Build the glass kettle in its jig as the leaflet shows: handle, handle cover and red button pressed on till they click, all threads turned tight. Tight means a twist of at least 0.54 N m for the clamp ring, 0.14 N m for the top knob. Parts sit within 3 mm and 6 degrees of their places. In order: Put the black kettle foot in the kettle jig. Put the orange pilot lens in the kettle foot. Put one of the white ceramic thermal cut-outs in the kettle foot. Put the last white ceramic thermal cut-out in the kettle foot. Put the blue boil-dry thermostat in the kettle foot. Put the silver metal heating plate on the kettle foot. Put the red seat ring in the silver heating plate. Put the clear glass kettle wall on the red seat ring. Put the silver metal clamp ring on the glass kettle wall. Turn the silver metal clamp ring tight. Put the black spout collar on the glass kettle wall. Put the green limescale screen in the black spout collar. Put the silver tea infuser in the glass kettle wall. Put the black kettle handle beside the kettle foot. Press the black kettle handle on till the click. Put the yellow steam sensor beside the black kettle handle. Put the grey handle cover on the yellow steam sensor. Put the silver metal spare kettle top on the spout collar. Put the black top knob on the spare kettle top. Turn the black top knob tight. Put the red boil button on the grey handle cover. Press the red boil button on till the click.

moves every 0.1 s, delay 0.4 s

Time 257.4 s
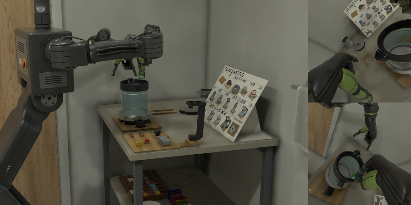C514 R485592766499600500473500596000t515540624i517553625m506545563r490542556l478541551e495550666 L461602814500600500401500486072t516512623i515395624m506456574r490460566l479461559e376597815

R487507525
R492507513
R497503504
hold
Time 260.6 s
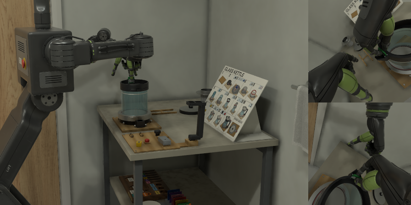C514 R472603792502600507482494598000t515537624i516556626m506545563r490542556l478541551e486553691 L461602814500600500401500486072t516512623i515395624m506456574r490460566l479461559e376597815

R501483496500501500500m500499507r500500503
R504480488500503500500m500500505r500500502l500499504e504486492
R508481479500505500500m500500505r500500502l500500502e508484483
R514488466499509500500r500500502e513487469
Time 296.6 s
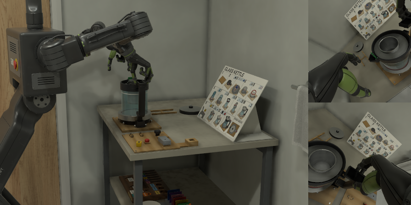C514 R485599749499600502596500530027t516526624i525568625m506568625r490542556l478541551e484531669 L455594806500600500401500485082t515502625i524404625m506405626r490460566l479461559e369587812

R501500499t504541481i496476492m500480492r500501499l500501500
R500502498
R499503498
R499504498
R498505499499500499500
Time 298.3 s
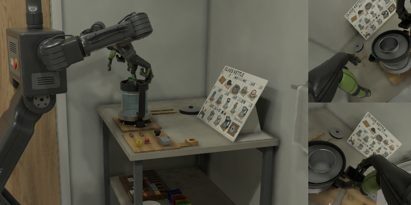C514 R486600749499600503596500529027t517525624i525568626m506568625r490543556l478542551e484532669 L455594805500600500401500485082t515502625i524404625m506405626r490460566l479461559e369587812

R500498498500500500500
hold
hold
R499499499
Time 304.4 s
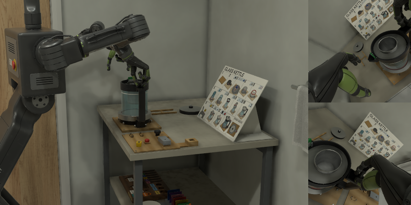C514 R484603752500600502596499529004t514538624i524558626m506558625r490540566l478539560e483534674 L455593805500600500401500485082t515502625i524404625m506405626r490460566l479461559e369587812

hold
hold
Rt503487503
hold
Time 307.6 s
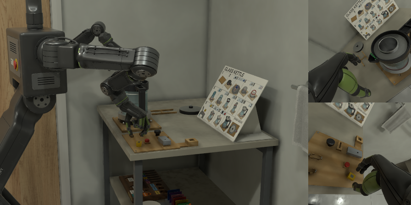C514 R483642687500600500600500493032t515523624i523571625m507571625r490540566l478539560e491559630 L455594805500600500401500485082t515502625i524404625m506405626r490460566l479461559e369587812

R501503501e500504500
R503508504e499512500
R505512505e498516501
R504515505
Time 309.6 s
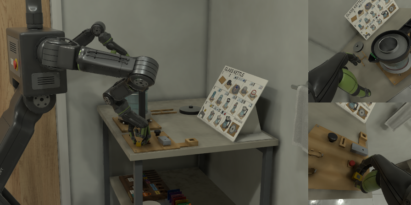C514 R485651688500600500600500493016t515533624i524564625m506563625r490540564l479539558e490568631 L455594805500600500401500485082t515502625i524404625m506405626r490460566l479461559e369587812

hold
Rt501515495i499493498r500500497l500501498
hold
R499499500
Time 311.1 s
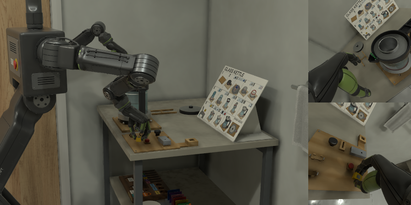C514 R485645691500600500600500493015t515533624i524563625m507562625r490542556l478542551e491564632 L455594805500600500401500485082t515502625i524404625m506405626r490460566l479461559e369587812

R500456535501493500500e499474520
R501456536500493500500e497473524
R500456536500493500500e496476523
R500457536501492500500e495477520
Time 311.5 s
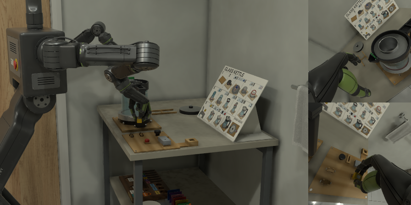C514 R485628705500600500600500503015t515533624i524563625m507562625r490543556l478542551e492554640 L455594805500600500401500485082t515502625i524404625m506405626r490460566l479461559e369587812

R501464539501492500500
R501472542501491500500
R500486543501491500500
R500498541501492500500
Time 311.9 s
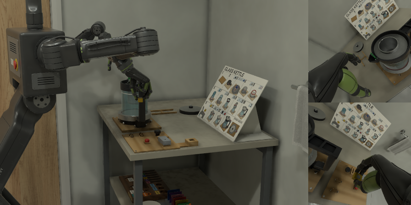C514 R485609721500600500599500514015t515533624i524563625m507562625r490543556l478542551e491543650 L455593805500600500401500485082t515502625i524404625m506405626r490460566l479461559e369587812

R500506529501494500500
R500507515501496500500
R500504505
Re499498502
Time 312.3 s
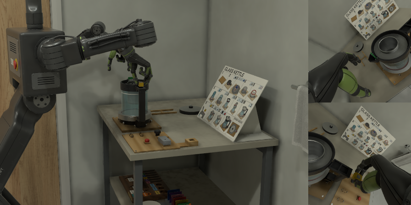C514 R485597739499600501596501527015t515533624i524563625m507562625r490543556l478542551e488538661 L455594805500600500401500485082t515502625i524404625m506405626r490460566l479461559e369587812

hold
hold
R499502498502500500500
R499505497503500500500
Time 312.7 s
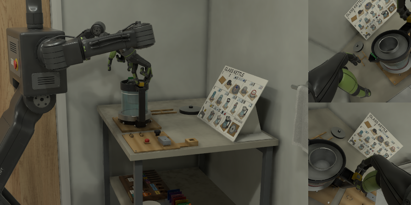C514 R486600748499600501594501533015t515533624i524563625m507562625r490543556l478542551e487541667 L455594806500600500401500485082t515502625i524404625m506405626r490460566l479461559e369587812

R499506497
R499504498
R499502499
hold
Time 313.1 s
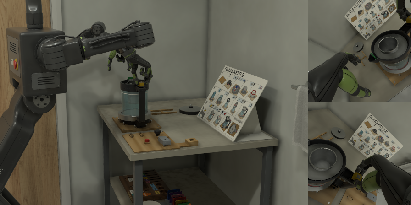C514 R485600748499600502594500533015t515533624i524563625m507562625r490543556l478542551e487540667 L455594805500600500401500485082t515502625i524404625m506405626r490460566l479461559e369587812

hold
hold
hold
hold
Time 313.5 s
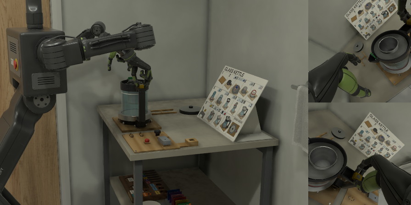C514 R485602748499600504594500533015t515533624i524563625m507562625r490543556l478542551e487541667 L455594805500600500401500485082t515502625i524404625m506405626r490460566l479461559e369587812

hold
R500499497
hold
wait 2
R499500499
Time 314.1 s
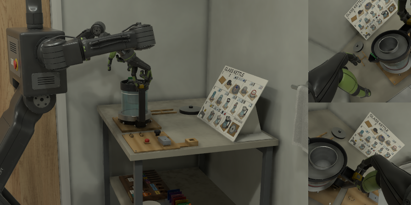C514 R485603748499600504594500533015t515533624i524563625m507562625r490543556l478542551e487541667 L455594805500600500401500485082t515502625i524404625m506405626r490460566l479461559e369587812

R499501499t501511497i499493498m500494498
R499501499500500499500t500504499i500498499m500498499
Rt500499500i500501500m500501500
Rt500497500i500504500m500504500
Rt500496499i500505500m500505500
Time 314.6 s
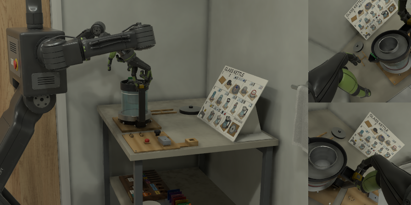C514 R485603748499600504594500533015t515533624i524563625m507562625r490543556l478542551e487542666 L455594805500600500401500485082t515502625i524404625m506405626r490460566l479461559e369587812

Rt500497500
Rt500498500i500504501m500504501
Ri500501500
R500498498m500504502
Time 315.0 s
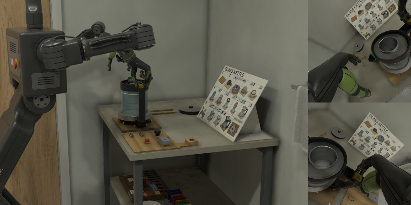C514 R485603748500600504594499533019t515529624i524564625m507564624r490543556l478542551e487542667 L455594805500600500401500485082t515502625i524404625m506405626r490460566l479461559e369587812

R500492497m500505502
R501485495t500494500i500505500m500511502r500499502l500499501
R505482487t500489500i500510500m500511500r500496503l501497503
R509486477499501500500r500499505l501498506
R514497466498501500500m500503499r500499504l500499504e506496469
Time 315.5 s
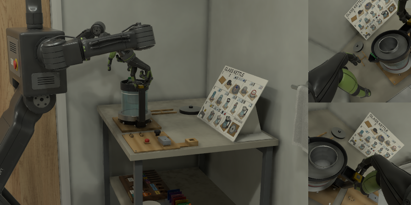C514 R485603748500600503594499533025t515527624i524568625m506566624r490543556l478542551e487542667 L455594805500600500401500485082t515502625i524404625m506405626r490460566l479461559e369587812

R518510458498501500500t500497500r500502505l500500503e506502464
R519522457r500499505l500500502
R517531460499501500500
R515537463498502499500r500499503l500500502
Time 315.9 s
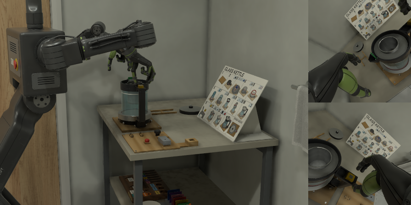C514 R487597743500600503595499532043t515518624i524576625m507578625r490540559l479540554e488539661 L455594806500600500401500485082t515502625i524404625m506405626r490460566l479461559e369587812

R515538464
R514538464498501500500e500517470
R515537464l501500501e498516471
R515537465499501499500e497517472
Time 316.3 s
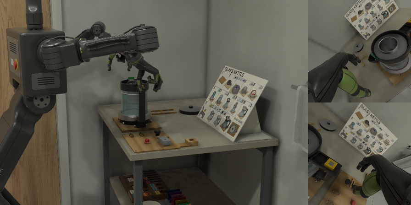C514 R495606726500600501595500531047t515516624i524578625m507578625r490540565l478540557e491543645 L455594805500600500401500485082t515502625i524404625m506405626r490460566l479461559e369587812

R515538465499501499500e496518475
R513535467499501500500l500499501
R512530471499501500500
R509523478499501499500
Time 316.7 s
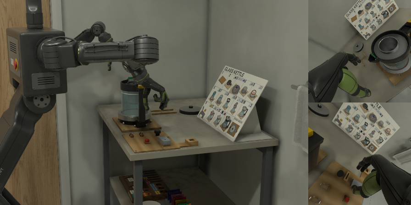C514 R502622711500600498596500529047t515516624i524578625m507578625r490540566l478540559e491551632 L455594805500600500401500485082t515502625i524404625m506405626r490460566l479461559e369587812

R506515486
R502507493
hold
hold
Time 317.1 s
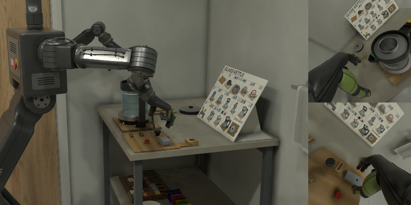C514 R508638697501600496596500528047t515516624i524578625m507578625r490540566l479539560e489558622 L455594805500600500401500485082t515502625i524404625m506405626r490460566l479461559e369587812

hold
hold
hold
R499498500
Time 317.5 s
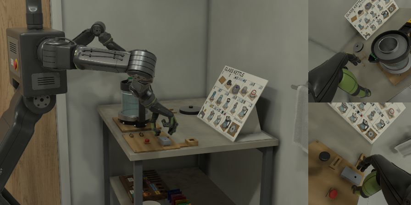C514 R510642693502600495596500528047t515516624i524578625m507578625r490540566l479539560e488560619 L455594805500600500401500485082t515502625i524404625m506405626r490460566l479461559e369587812

R499498501
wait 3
R501505503
R503510506
R503513506
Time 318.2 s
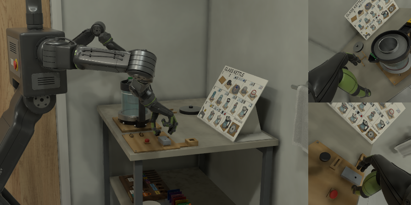C514 R510642693502600495596500528047t515516624i524578625m507578625r490540566l479539560e488560619 L455594805500600500401500485082t515502625i524404625m506405626r490460566l479461559e369587812

R501514504e502506510
R500514502500500500500e502505510
R499511500
R499506498
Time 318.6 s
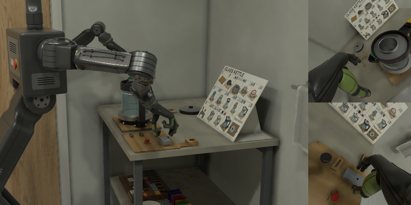C514 R511645695501600495596500528047t515516624i524578625m507578625r490540566l479539560e489561621 L455594805500600500401500485082t515502625i524404625m506405626r490460566l479461559e369587812

R499501499
hold
Rt500506500i500495500m500495500
Rt500512500i500488500m500489500
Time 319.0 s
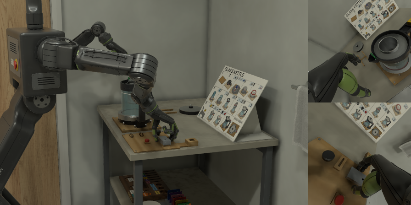C514 R511651696501600495596500528047t515516624i524578625m507578625r490540566l479539560e490564625 L455594805500600500401500485082t515502625i524404625m506405626r490460566l479461559e369587812

Rm500489500
Rt500510500i500490500m500490500
Rt501507498i499498499m500498499r500500499l500500499
Rt503521494i498493498m499493497r500500497l501500498
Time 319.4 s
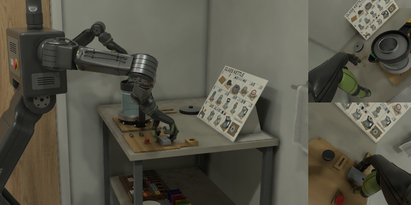C514 R511651696501600495596500528043t515518624i524575625m506576625r490540566l479539560e489564625 L455594805500600500401500485082t515502625i524404625m506405626r490460566l479461559e369587812

Rt504533487i498487495m499488493l501500497
Ri498485495m499486494r500500497
Rt503533487i498481494m499483493r500500497l501501497
Rt503531488r500500497
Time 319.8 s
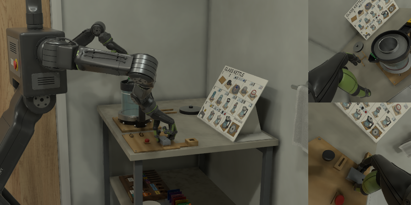C514 R511651696501600495596500528030t515523625i524569625m507569625r490540566l478539559e489564625 L455594805500600500401500485082t515502625i524404625m506405626r490460566l479461559e369587812

Rr500500497l501501498
Rt503532488m500483494r500500497l500500498
hold
R500497499i498482495r500501497l500500498
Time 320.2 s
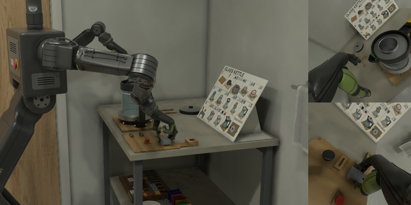C514 R511651696501600495596500528028t515526624i524569625m506569625r490540562l479539556e489564625 L455594805500600500401500485082t515502625i524404625m506405626r490460566l479461559e369587812

R499491501
R497483504
R494473511r499501499l500501499
R490466518
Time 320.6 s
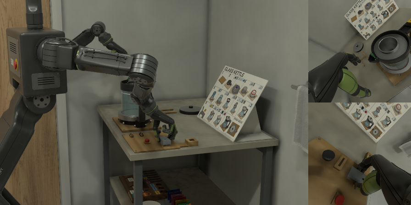C514 R511651696501600495596500528028t515526624i524569625m506569625r491540559l479540554e489564625 L455594805500600500401500485082t515502625i524404625m506405626r490460566l479461559e369587812

R488461524e505480516
R487458526501499501500r500501499l500501499e505479518
R486456527e503479519
R486457526e502479522
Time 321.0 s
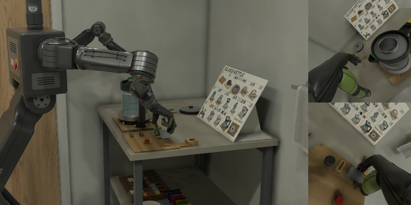C514 R510643699502600496596500528028t515526624i524569625m506569625r490541557l479540552e490562625 L455594805500600500401500485082t515502625i524404625m506405626r490460566l479461559e369587812

R486457526e502479521
R487456526501499500500e500479522
R488456526e499478521
R487459525e497478524
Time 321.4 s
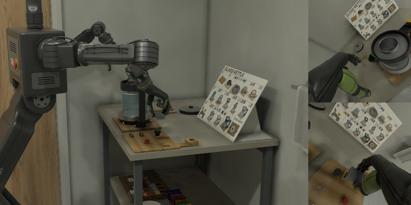C514 R504625711501600497596500528028t515526624i524569625m506569625r490542556l478541551e491553632 L455594805500600500401500485082t515502625i524404625m506405626r490460566l479461559e369587812

R487459525501500500500
R488463523
R488476523501499501500
R487488525
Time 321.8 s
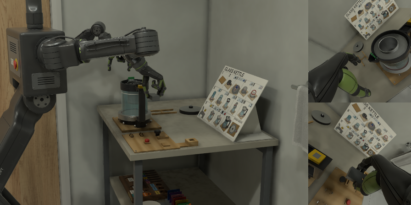C514 R499607722501600498596500529028t515526624i524569625m506569625r490542556l478542551e491544641 L455594805500600500401500485082t515502625i524404625m506405626r490460566l479461559e369587812

R484498530501499500500
R482503536e493501537
R483507535502499500500e491502537
R486508527
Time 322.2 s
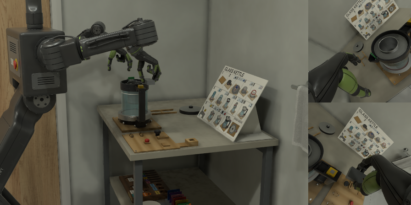C514 R493594733500600499595501530028t515526624i524569625m506569625r490542556l478542551e490537651 L455594805500600500401500485082t515502625i524404625m506405626r490460566l479461559e369587812

R491510515
R496510505
R499507500
hold
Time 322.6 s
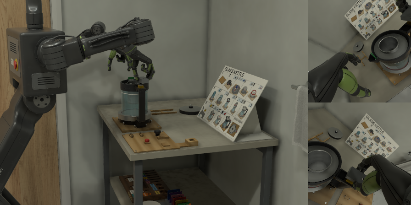C514 R486596748500600500595500531028t515526624i524569625m506569625r490542556l478542551e486537666 L455594806500600500401500485082t515502625i524404625m506405626r490460566l479461559e369587812

hold
hold
R498501498501501500500
R498503498502501500500
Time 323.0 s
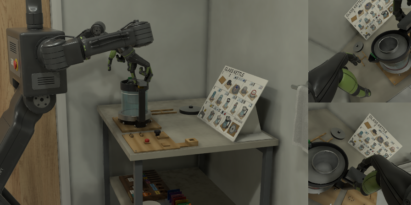C514 R485600751500600501595500531028t515526624i524569625m506569625r490542556l478542551e485539671 L455594805500600500401500485082t515502625i524404625m506405626r490460566l479461559e369587812

R499504498
R499503498
Rt502532488r500501500
hold
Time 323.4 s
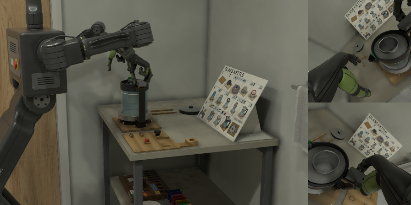C514 R484600751500600502595500530028t515526624i524569625m506569625r490542556l478542551e485540671 L455594806500600500401500485082t515502625i524404625m506405626r490460566l479461559e369587812

R500499499
hold
hold
R500502498500501500500
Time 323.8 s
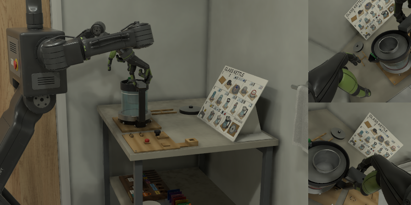C514 R484602751500600502595499530028t514526624i524569625m506569625r490543556l478542551e486541671 L455594805500600500401500485082t515502625i524404625m506405626r490460566l479461559e369587812

R500505499
R499507499501501500500
R499509499500501500500
R500512499500501500500
R500514498499501501500
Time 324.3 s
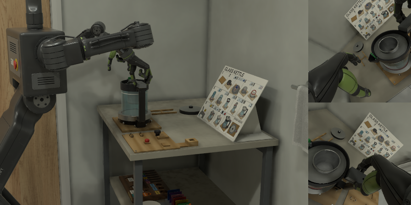C514 R484602751500600502596499530028t513526624i524568625m506569625r490543556l478542551e486541671 L455594805500600500401500485082t515502625i524404625m506405626r490460566l479461559e369587812

R499513498t506533487i498484495
R499513498499500501500
hold
hold
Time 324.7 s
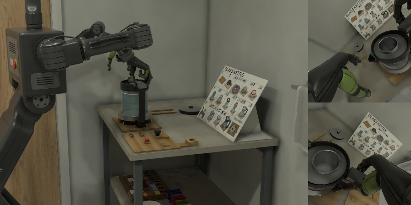C514 R484603752501600504596498528027t512526624i523568625m506569624r490543556l478542551e486542672 L455593805500600500401500485082t515502625i524404625m506405626r490460566l479461559e369587812

R499508498
R499504498
R499501498
R499498497t504526492i499488497m500488496
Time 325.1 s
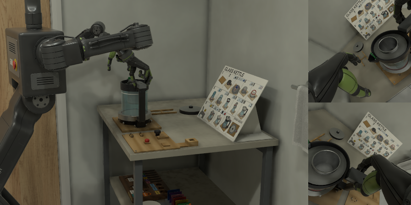C514 R484603752501600504596498527027t512525623i523567625m506568624r490543556l478542551e486542672 L455594805500600500401500485082t515502625i524404625m506405626r490460566l479461559e369587812

R499498497t501509498i500496499m500496499
Rt500499500i500501500m500501500
Rt500497500i499503500m500503500
Rt500495500i499505500m500504500
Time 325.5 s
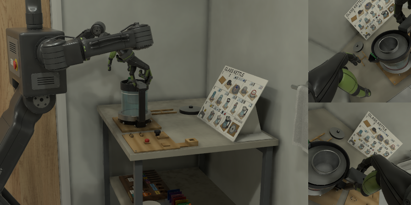C514 R484603752500600503596499528028t513525624i523567625m506568624r490543556l478542551e486542672 L455594806500600500401500485082t515502625i524404625m506405626r490460566l479461559e369587812

Rt501493500i500507500m500507500r500498503l500500503
Rr500499503l500499503
Rt502497500m500503500r500498507l501498506
R500497499r500500504l500499504
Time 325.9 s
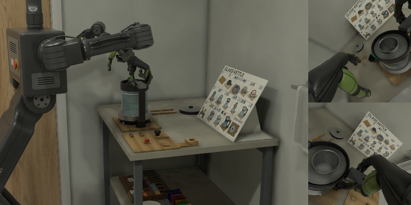C514 R484602751500600503596499528033t513523624i523570625m507571625r490543556l478542551e486542672 L455594806500600500401500485082t515502625i524404625m506405626r490460566l479461559e369587812

R500490499r500500504l500500503
R500482496r500500502l500500502e499489497
R503478488500498500500e502486486
R507478477500496500500r500500502e505487475
